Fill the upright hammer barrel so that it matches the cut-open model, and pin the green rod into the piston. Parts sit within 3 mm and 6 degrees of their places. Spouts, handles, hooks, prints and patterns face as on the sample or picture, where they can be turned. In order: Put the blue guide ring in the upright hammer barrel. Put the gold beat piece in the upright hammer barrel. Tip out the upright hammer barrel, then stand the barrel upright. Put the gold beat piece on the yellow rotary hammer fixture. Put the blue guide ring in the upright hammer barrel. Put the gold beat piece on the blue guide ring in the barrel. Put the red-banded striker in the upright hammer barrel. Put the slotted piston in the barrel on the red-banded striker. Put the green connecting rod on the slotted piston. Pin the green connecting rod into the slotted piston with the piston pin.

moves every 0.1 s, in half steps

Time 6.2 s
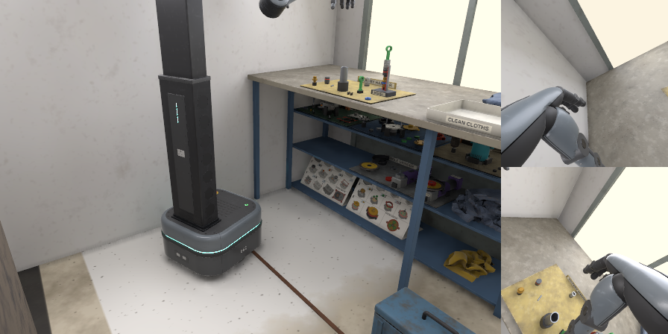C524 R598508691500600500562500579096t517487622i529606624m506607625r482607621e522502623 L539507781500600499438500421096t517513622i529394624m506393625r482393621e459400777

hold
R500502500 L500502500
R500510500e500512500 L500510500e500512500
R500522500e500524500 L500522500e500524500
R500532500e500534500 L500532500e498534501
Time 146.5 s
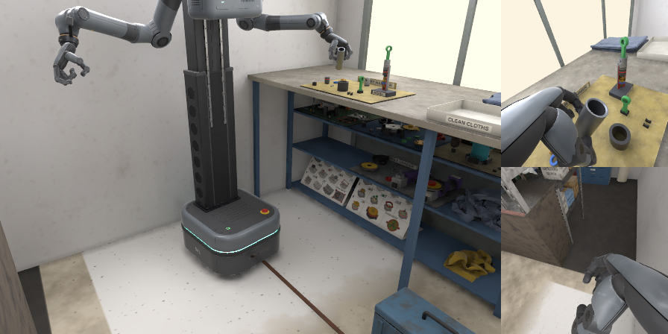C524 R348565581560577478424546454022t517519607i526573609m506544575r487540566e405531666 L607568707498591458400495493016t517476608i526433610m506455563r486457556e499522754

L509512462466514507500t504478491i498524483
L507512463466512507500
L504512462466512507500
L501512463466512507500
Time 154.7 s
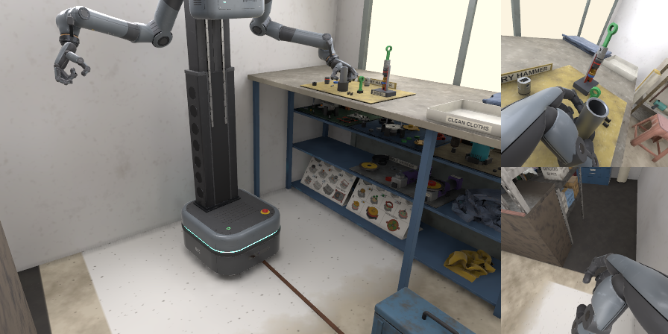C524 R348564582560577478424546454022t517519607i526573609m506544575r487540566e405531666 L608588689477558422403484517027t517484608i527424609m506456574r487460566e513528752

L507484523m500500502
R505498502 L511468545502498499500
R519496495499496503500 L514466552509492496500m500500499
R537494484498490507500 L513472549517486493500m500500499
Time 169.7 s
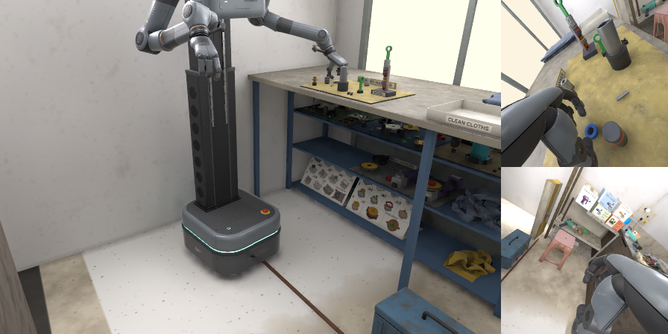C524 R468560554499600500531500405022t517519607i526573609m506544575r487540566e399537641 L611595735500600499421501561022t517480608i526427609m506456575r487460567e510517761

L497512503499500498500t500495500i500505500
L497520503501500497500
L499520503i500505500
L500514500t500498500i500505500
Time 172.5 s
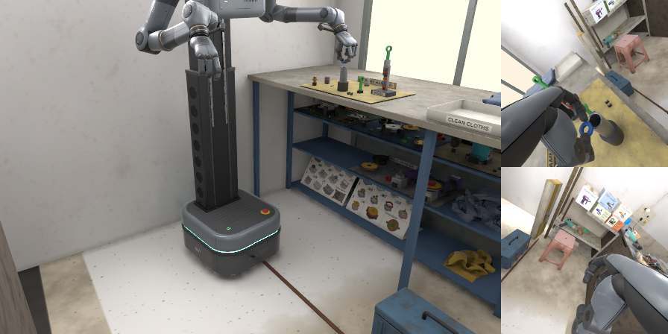C524 R468560553499600500531500405022t517519607i526573609m506544575r487540566e399537641 L610568696501600499449501586010t516473608i525438610m506455564r486457557e523514765

L498520473500508500500
L498518490
hold
hold
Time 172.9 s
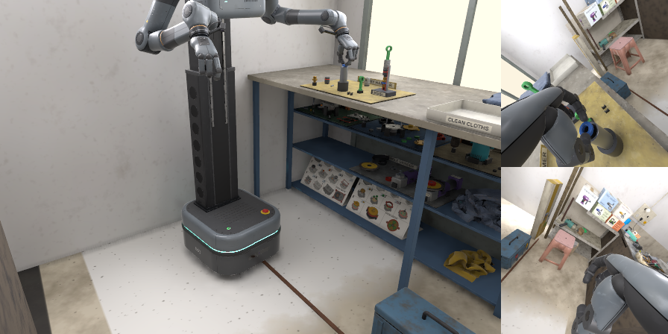C524 R468560553499600500531501405022t517519607i526573609m506544575r487540566e399537641 L610570690501600499453501588010t516473608i525438610m506455564r486458557e526515764

hold
hold
L498506501
L498510501499500503500
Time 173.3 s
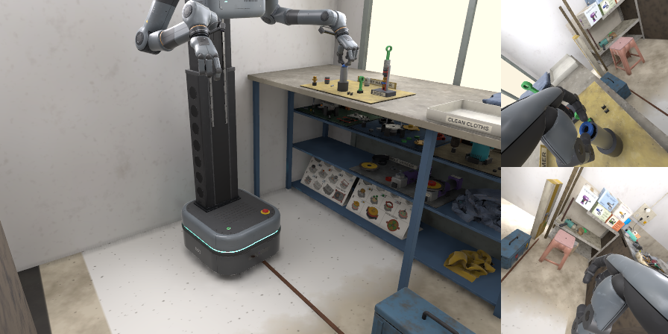C524 R468560553499600500531501405022t517519607i526573609m506544575r487540566e399537641 L609571690501600499453501588010t516473608i525438610m506455564r486458557e525515764

L498510501
L499510503
L499508503
L499508503
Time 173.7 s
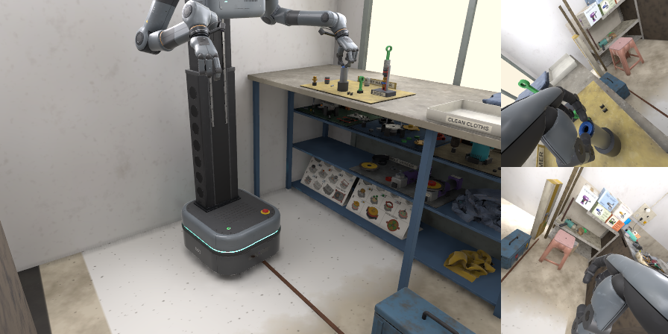C524 R468560553499600500531500405022t517519607i526573609m506544575r487540566e399537641 L609572690500600499453501588010t516473608i525438610m506455564r486458557e526516763

hold
hold
hold
L501506502
L501508502
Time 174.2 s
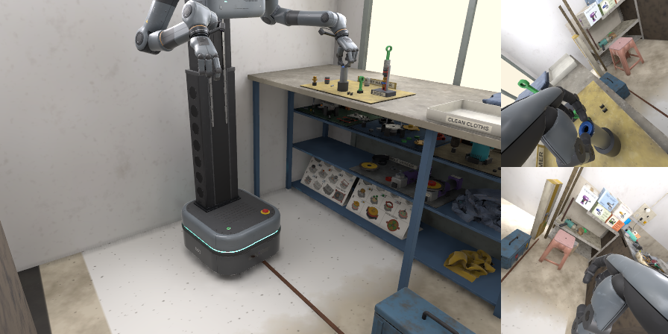C524 R468560553499600500531500405022t517519607i526573609m506544575r487540566e399537641 L609572690500600499453501588010t517473608i525438610m506455564r486458557e526516763

hold
L501508502
hold
hold
L501506502
L501504502
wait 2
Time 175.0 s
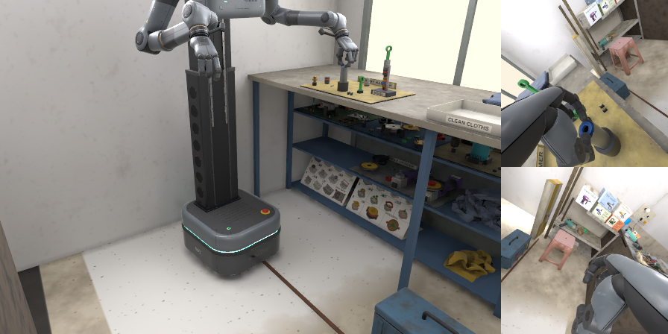C524 R468560554499600500531500405022t517519607i526573609m506544575r487540566e399537641 L609572690500600499453501588010t517473608i525438610m506455564r486458557e526516763

Lt502494498i500507497
Lt499500500i500501500
Lt500501500i500499500
L501504502t500502500i500498500
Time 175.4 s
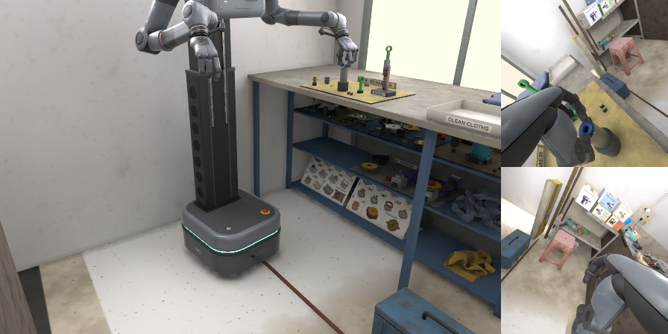C524 R468560553499600500531500405022t517519607i526573609m506544575r487540566e399537641 L609573690500600499453501588010t517473608i525438610m506455564r486458557e526516763

Lt500503500i500497500
Lt500504500i500496500
L499502503t500508501i501490500m500501504r500501503
Lt501508500i501490499m500501507r500501505
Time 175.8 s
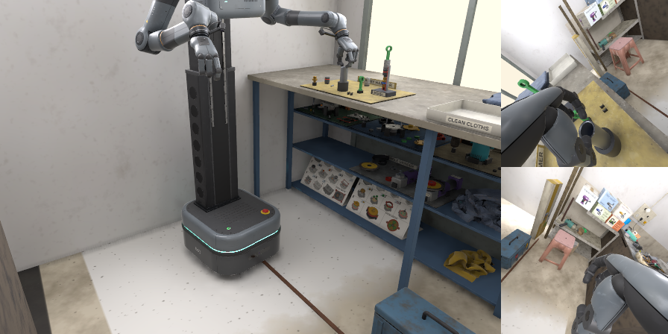C524 R468560553499600500531500405022t517519607i526573609m506544575r487540566e399537641 L609573690500600499453501588019t517479608i526431609m506456566r487458559e526516763

Lt501507500i501494499m500501507r500501505
Lt500500499i500499500m500500506r500501505
Lt500496500i500502500m500500504r500501505
Lm500500503
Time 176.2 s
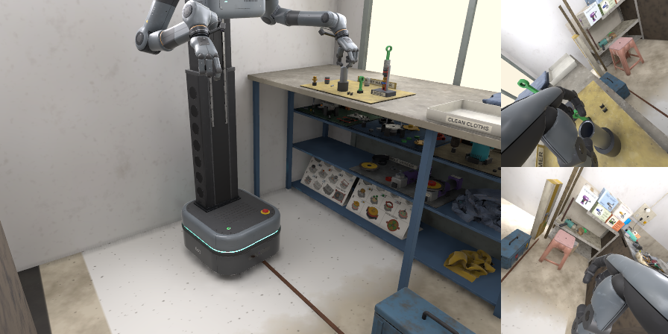C524 R468560553499600500531500405022t517519607i526573609m506544575r487540566e399537641 L609573690500600499453501588022t517480608i526428609m506456573r487460565e526516763

hold
hold
L506490500
L517472493
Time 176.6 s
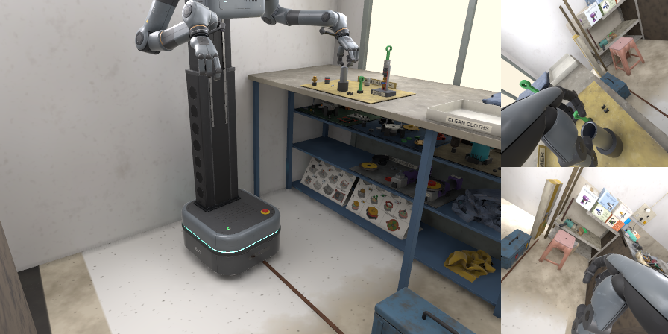C524 R468560554499600500531500405022t517519607i526573609m506544575r487540566e399537641 L611571689500600498453501588020t517479608i526429609m506456574r487460566e526516763

L538468481
L561478470
L570490464
L563504469499500498500
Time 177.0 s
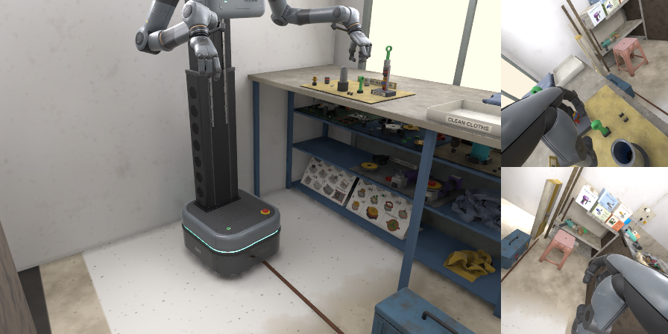C524 R468560554499600500531500405022t517519607i526573609m506544575r487540566e399537641 L622566683499600499453501588020t517479608i526429609m506456574r487460566e540517760

L542508481
L515504494
hold
hold
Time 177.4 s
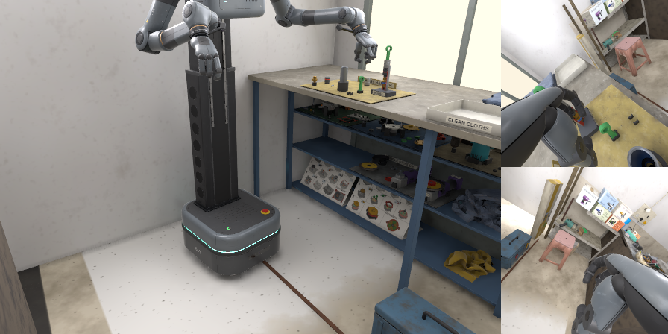C524 R468560554499600500531500405022t517519607i526573609m506544575r487540566e399537641 L627567681500600498453502588020t517479608i526429609m506456574r487460566e545519757

hold
R499502503
L497502503
L481490518
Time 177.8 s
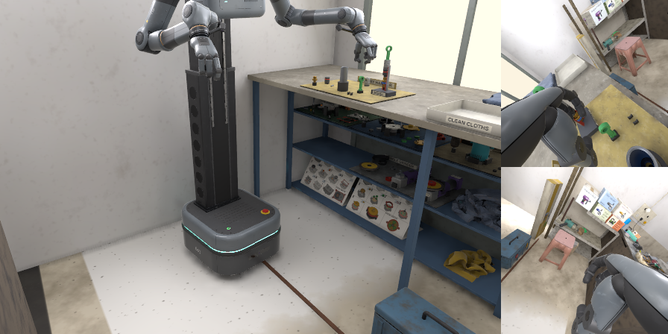C524 R468560554499600500531501405022t517519607i526573609m506544575r487540566e399537641 L627567681500600498453502588020t517479608i526429609m506456574r487460566e544519757

L463480536
L442486555
L426500570
L422510575
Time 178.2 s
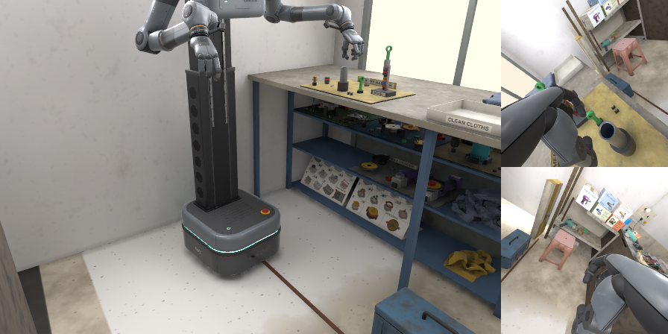C524 R468560554499600500531501405022t517519607i526573609m506544575r487540566e399537641 L615565691501600498453502588020t517479608i526429609m506456574r487460566e530514764

L424518575
L425524572501500502500e406492502
L425528572e398518475
L425534572e398528458
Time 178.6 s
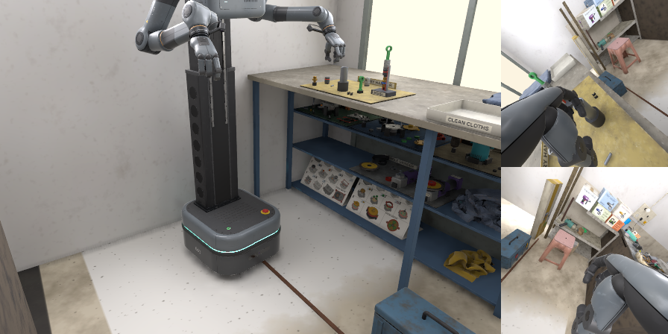C524 R468560554499600500531500405022t517519607i526573609m506544575r487540566e399537641 L597570709501600498453502588020t517479608i526429609m506456574r487460566e506512764

L426540570e413508465
L434548562e436490480
R501500502 L446556553e458488486
L465558537
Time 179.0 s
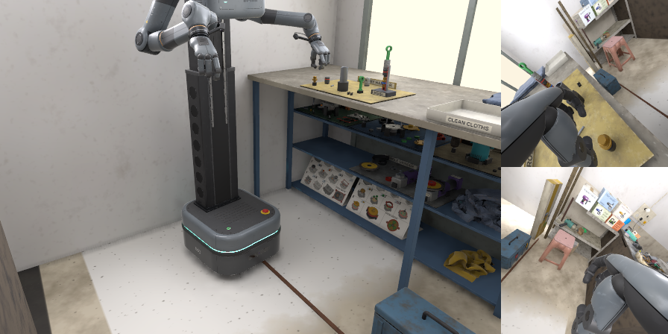C524 R468560553499600500531500405022t517519607i526573609m506544575r487540566e399537641 L584579720501600499453502588020t517479608i526429609m506456574r487460566e489511758

L484550519
L495530508
L497512503
hold
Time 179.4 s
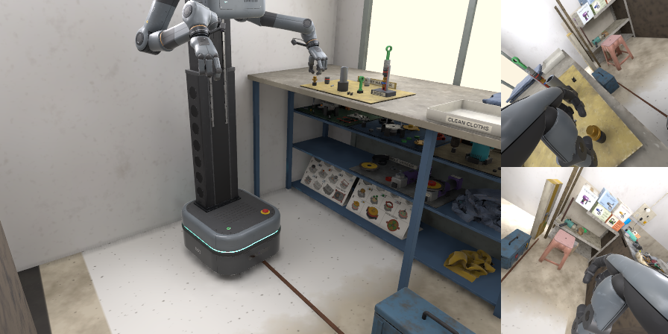C524 R468560553499600500531501405022t517519607i526573609m506544575r487540566e399537640 L582586723500600499453501588020t517479608i526429609m506456574r487460566e488512757

hold
hold
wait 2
L501500504
hold
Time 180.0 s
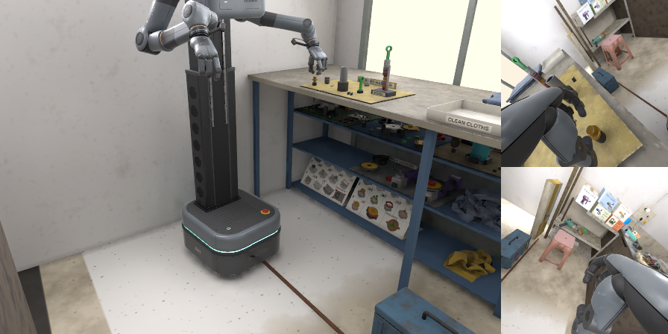C524 R468560553499600500531500405022t517519607i526573609m506544575r487540566e399537640 L582586723500600499453501588020t517479608i526429609m506456574r487460566e489512757

hold
hold
L498516501t500497500i500505500
L496528501
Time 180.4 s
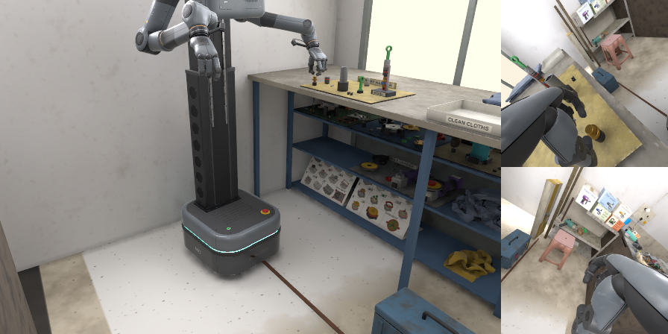C524 R468560553499600500531500405022t517519607i526573609m506544575r487540566e399537640 L582588723500600499453501588017t517477608i526431609m506456574r487460566e489512757

L499524503i500505500
L499516503t500497500i500505500
L499510503i500505500
Lt500497500i500505500
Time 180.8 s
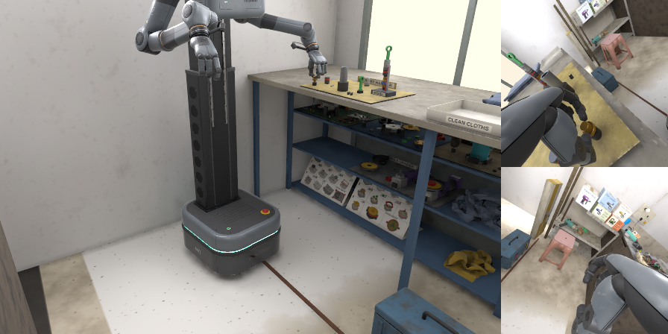C524 R468560553499600500531500405022t517519607i526573609m506544575r487540566e399537640 L582591723500600499453501588010t518474608i525438609m506456574r487460566e489513756

Lt500497499i500505500
Lt500496499i500505500
Li500505500
Lt500501500i500501500
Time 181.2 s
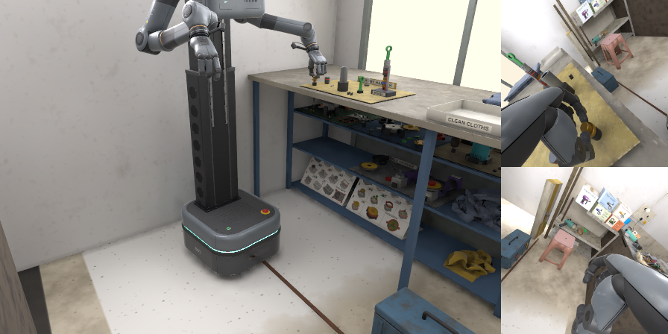C524 R468560553499600500531500405022t517519607i526573609m506544575r487540566e399537640 L582591723500600499453501588005t517471607i525442609m506456574r487460566e489513756

Lt500498499i500503498m500500499r500500499
Lt501494498i500506496m500500497r500500497
Lt501491497i499507496
Lm500500497r500500497
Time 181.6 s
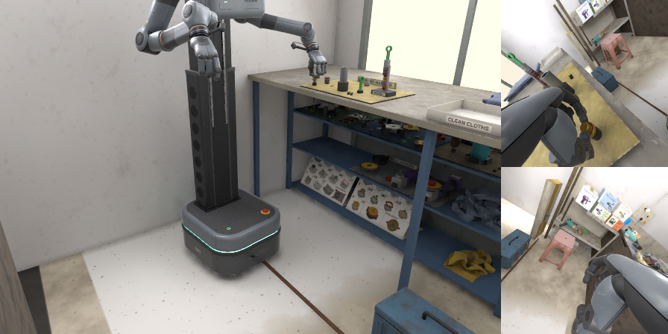C524 R468560553499600500531500405022t517519607i526573609m506544575r487540566e399537640 L582591723500600499453501588004t517470607i525442609m506456572r487460564e489513756

L499498503t501491497i499509496m500500497r500500497
L499480503m500500497
L500460500t502491497i499510495m500500497r500500497
L509440490m500500497
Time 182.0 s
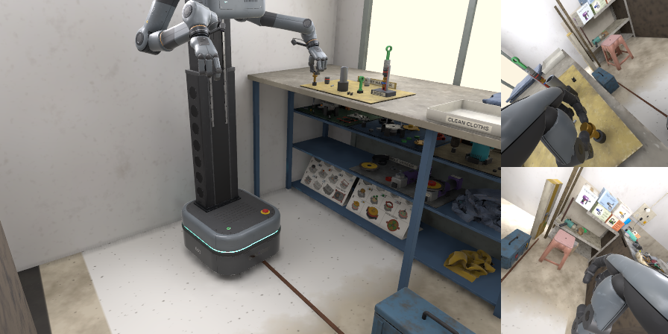C524 R468560553499600500531500405022t517519607i526573609m506544575r487540566e399537640 L582584722500600499453501588004t516470607i525443609m506456568r487460560e489511757

L520426479m500500497r500499497e511508500
L533428464e523532489
L544436448m500500497r500499498e543552483
L552446441e562558482
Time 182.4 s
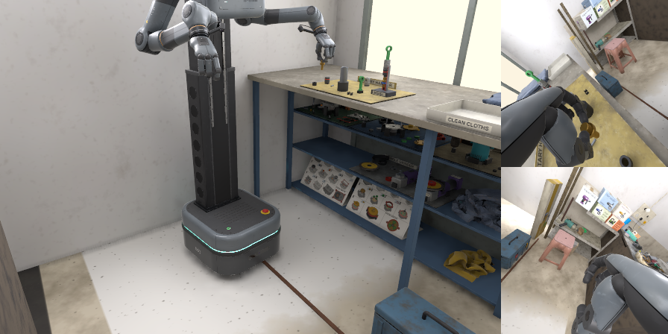C524 R468560553499600500531501405022t517519607i526573609m506544575r487540566e399537641 L590569713500600499453501588004t516470607i525443609m506456565r487458558e493516756

L557454437e576550492
L558460434m500499499r500499499e590538499
L557466433e595534497
L554478436e591530490
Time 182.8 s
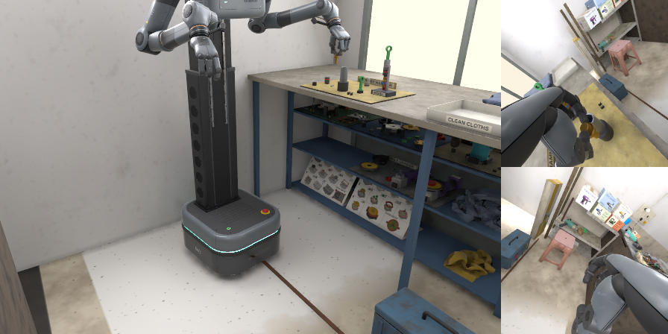C524 R468560554499600500531500405022t517519607i526573609m506544575r487540566e399537640 L603560698500600499453501588004t516470607i525443609m506455563r486457557e510525755

L547490445e580524484
L532506462
L516520481
L504516494
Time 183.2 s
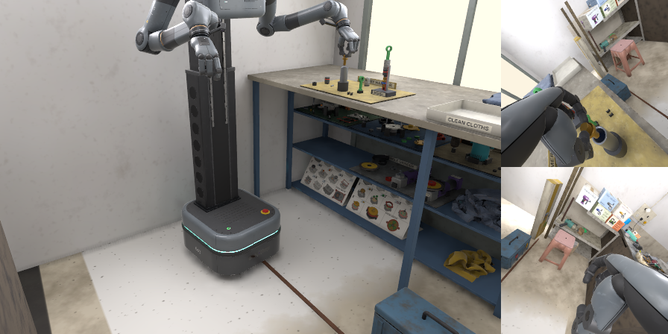C524 R468560553499600500531501405022t517519607i526573609m506544575r487540566e399537640 L610562690500600499453501588004t516470607i525443609m506455563r486457556e521529752

hold
hold
hold
L500512500497500499500
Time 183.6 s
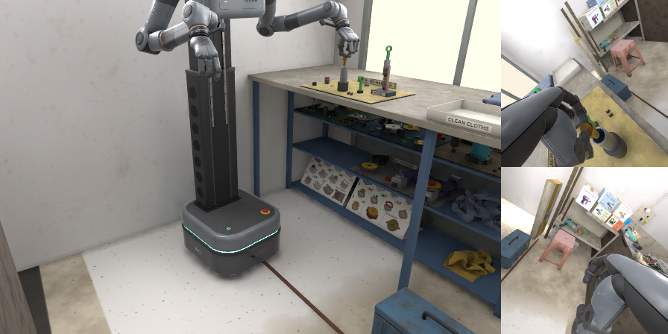C524 R468560553499600500531500405022t517519607i526573609m506544575r487540566e399537641 L610562690500600498453502588004t516470607i525443609m506455563r486457556e521529752

L502522499495500498500t503494498i500508496
L501526502i500507496
L499526503t502495499i499506497
L497520503t501496499
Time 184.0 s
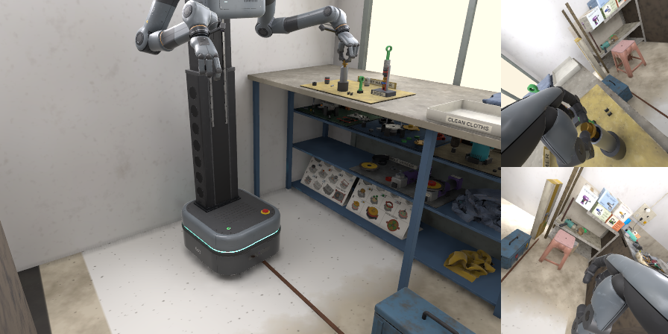C524 R468560553499600500531500405022t517519607i526573609m506544575r487540566e399537641 L610568690501600496453504588005t517470608i525443609m506455563r486457556e519530751

L499516503i500505497
L499510503m500500501r500500501
hold
Lt501496498m500500502
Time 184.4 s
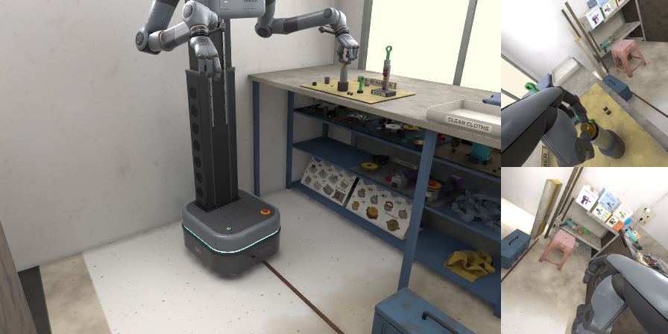C524 R468560553499600500531500405022t517519607i526573609m506544575r487540566e399537640 L610569690501600497453504588005t517470608i525443609m506455564r486457557e519530750

Lr500500501
Li500504498
Lt501497499m500500501r500501501
hold
